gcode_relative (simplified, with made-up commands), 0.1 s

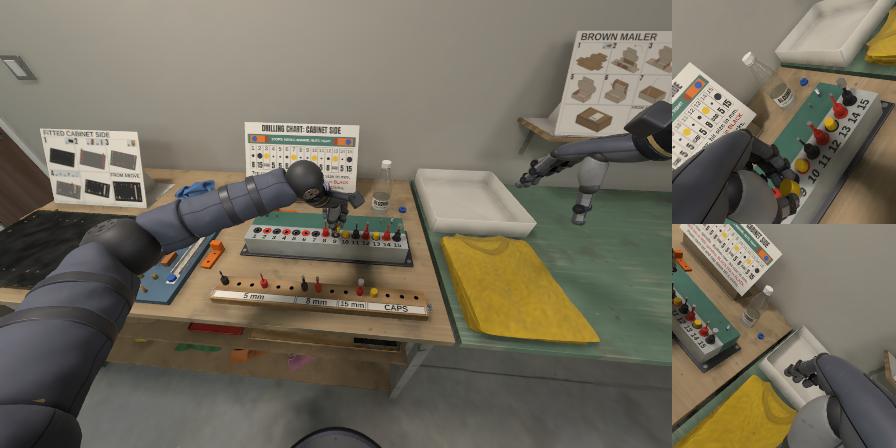R 480 -400 337, 0 0 -100, 98 17 0, 96, tips 15 -12 123, 21 106 124, 4 106 125, -13 107 122, -28 104 102. L 598 -5 164, 0 0 -100, -89 46 0, 13, tips 15 -33 124, 22 -61 126, 4 -61 125, -12 -55 122, -28 -57 109. Base. Camera 134 -1 580, 75 0 -66, -1 -100 0

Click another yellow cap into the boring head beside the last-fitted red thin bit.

T2 G91 G1 X15.4 Y16.4 Z-0.3 A0.0 B0.0 C0.0 S0.3
